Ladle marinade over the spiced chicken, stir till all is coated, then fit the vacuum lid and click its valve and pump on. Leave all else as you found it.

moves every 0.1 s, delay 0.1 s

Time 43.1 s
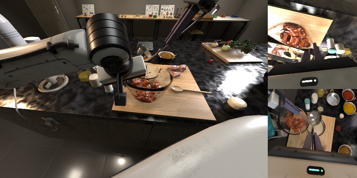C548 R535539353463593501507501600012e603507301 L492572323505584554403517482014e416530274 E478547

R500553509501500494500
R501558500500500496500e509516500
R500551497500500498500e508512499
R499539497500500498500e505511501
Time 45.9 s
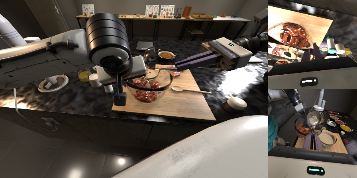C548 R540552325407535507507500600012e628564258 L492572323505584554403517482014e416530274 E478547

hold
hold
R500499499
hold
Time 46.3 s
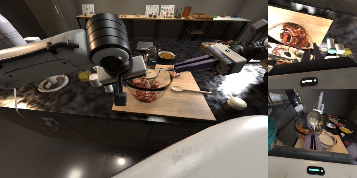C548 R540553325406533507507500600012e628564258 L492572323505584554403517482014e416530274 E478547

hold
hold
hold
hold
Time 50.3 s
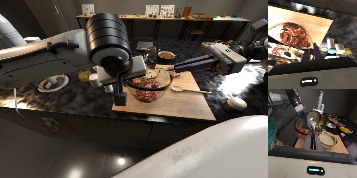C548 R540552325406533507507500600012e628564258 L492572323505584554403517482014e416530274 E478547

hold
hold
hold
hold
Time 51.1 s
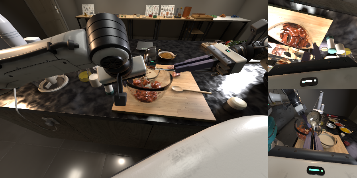C548 R540552325406533507507500600012e628564258 L492572323505584554403517482014e416530274 E478547

hold
hold
hold
R502493500500500493500
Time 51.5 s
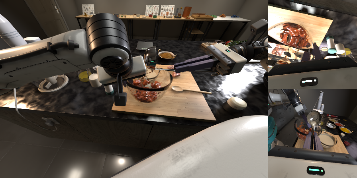C548 R540552325406533507507500600012e628564258 L492572323505584554403517482014e416530274 E478547

R504487502499500484500
R503480505499500475500
R500476510498500470500
R491478521498500469500
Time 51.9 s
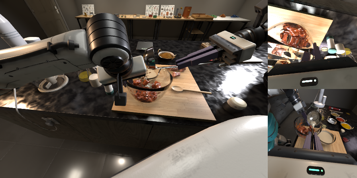C548 R541546327419559506507500600012e629544273 L492572323505584554403517482014e416530274 E478547

R482482532498500472500
R483485542499500475500
R489488549500500479500e453440540
R495496549500500484500
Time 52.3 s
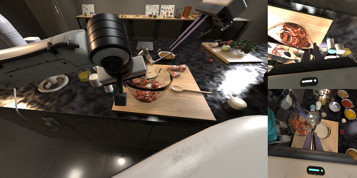C548 R535538345454589502506501600012e613512295 L492572323505584554403517482014e416530274 E478547

R499507545501501487500
R500528530501501490500
R500549512501500493500
R500558501500500496500
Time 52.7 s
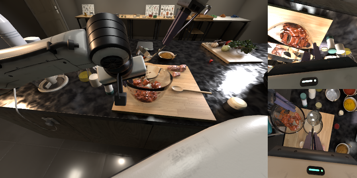C548 R534549358469595502507500600012e602508302 L492572323505584554403517482014e416530274 E478547

R500554498500500497500
R500544497500500498500
R499534497500500498500
R500520498
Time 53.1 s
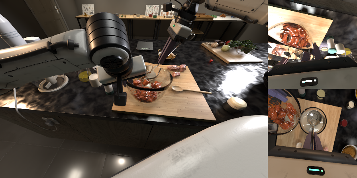C548 R534568357473596502507500600012e605515303 L492572323505584554403517482014e416530274 E478547

R500507499500500499500
R499498499500499498500
R499492499
R499474501500500497500
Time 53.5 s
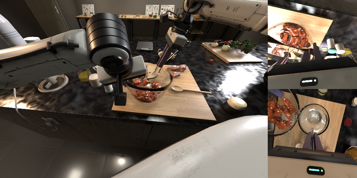C548 R534571357476597502507500600012e604515304 L492572323505584554403517482014e416530274 E478547

R499451502500500495500e480473504
R499436501500500495500e476465501
R502433500e480468497
R504442493501501501500
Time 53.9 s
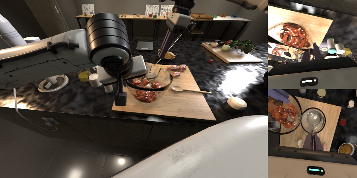C548 R534550358482598501506500600012e595502304 L492572323505584554403517482014e417530274 E478547

R503455483
R501473470500500503500
R499489458500500504500
R503500453500500508500
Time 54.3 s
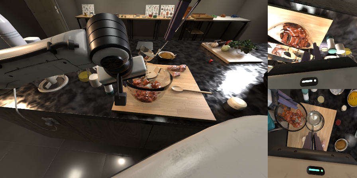C548 R535534348479598502507500600012e600500299 L492572323505584554403517482014e416530274 E478547

R506503453500499512500
R513508458501499520500
R519512465502499527500
R517516476505497531500
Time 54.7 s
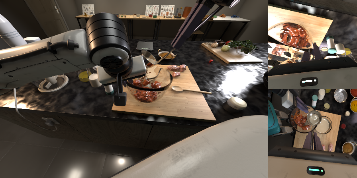C548 R539536330457590505507498600012e621521287 L492572323505584554403517483014e416530274 E478547

R510517491510494531500
R503518501513493531500
R499517506514493531500e507564457
R496516509515493530500e499556463
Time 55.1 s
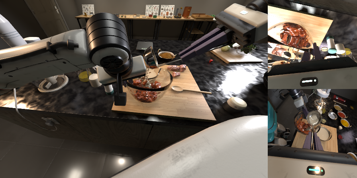C548 R542545327417554511501482598012e630552267 L492572323505584554403517483014e416530274 E478547

R493514510516493530500e493548470
R491512510515494528500e493532478
R491508509513495524500e496517487
R494506506509498516500e499505494
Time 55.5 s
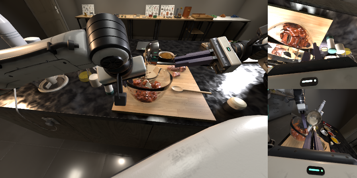C548 R538550331401512509504462592012e627567258 L492572323505584554403517482014e416530274 E478547

Re500501497
R500500500501500501500
hold
hold
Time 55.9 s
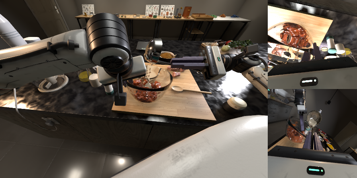C548 R538551332401506509506459591012e627567257 L492572323505584554403517482014e416530274 E478547

hold
hold
hold
hold
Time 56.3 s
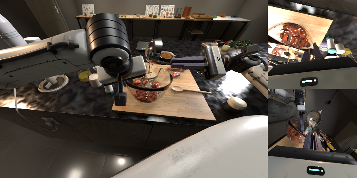C548 R538551332401506509506459591012e627567257 L492572323505584554403517482014e416530274 E478547

hold
hold
hold
hold
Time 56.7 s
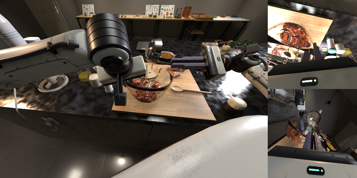C548 R538551332401506509506459591012e627567257 L492572323505584554403517482014e416530274 E478547

hold
hold
hold
hold
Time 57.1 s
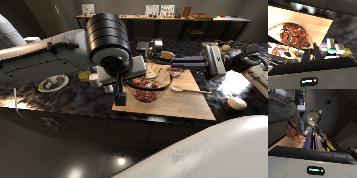C548 R538551332401506509506459591012e627567257 L492572323505584554403517482014e416530274 E478547

hold
hold
hold
hold
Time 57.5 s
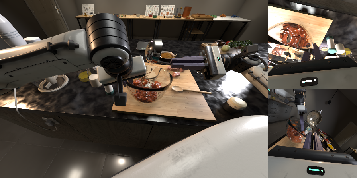C548 R538551332401506509506459591012e627567257 L492572323505584554403517482014e416530274 E478547

hold
hold
hold
hold
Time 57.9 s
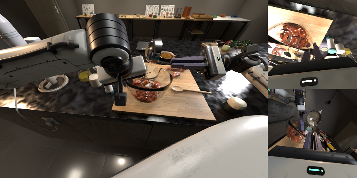C548 R538551332401506509506459591012e627567257 L492572323505584554403517482014e416530274 E478547

hold
hold
hold
hold
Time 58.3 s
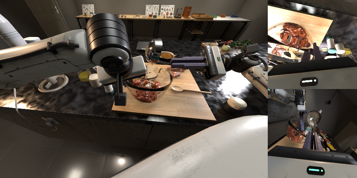C548 R538551332401506509506459591012e627567257 L492572323505584554403517482014e416530274 E478547

hold
hold
hold
hold
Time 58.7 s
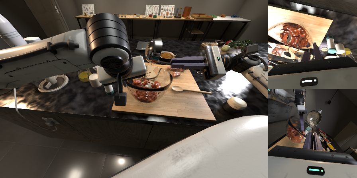C548 R538551332401506509506459591012e627567257 L492572323505584554403517482014e416530274 E478547

hold
hold
hold
hold
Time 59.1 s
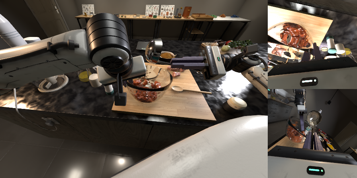C548 R538551332401506509506459591012e627567257 L492572323505584554403517482014e416530274 E478547

hold
hold
hold
hold
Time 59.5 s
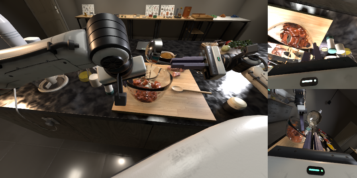C548 R538551332401506509506459591012e627567257 L492572323505584554403517482014e416530274 E478547

hold
R502498496496501495500
R505496493491503488500
R506493490486504481500e508476503
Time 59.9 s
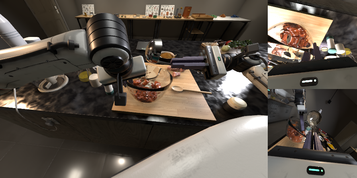C548 R539550331401512510505463593012e629563256 L492572323505584554403517482014e416530274 E478547

R507491489481505476500e507470514
R506488489479506474500e505464524
R504487492480506474500e500459535
R496485505485505472500
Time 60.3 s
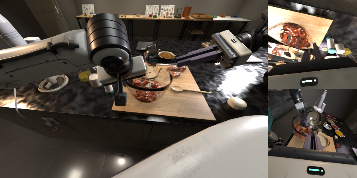C548 R541546327414550509504488599012e631548266 L492572323505584554403517482014e416530274 E478547

R488483519489504471500
R482484532493502472500
R482485542497501474500
R488488550500500478500e450446545
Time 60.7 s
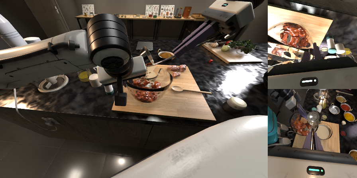C548 R536540337444583502506502600012e617520293 L492572323505584554403517482014e416530274 E478547

R496494552500500483500e453461533
R500512540501501489500e470482520
R501534524501501492500
R501549510501500494500
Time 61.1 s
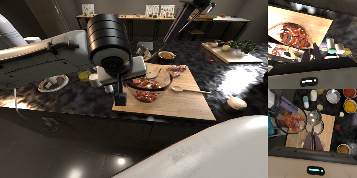C548 R534542356466594501507501600012e602510303 L492572323505584554403517482014e417530274 E478547

R500557502500500496500
R499552499500500497500
R499542497500500498500
R499529497500500498500
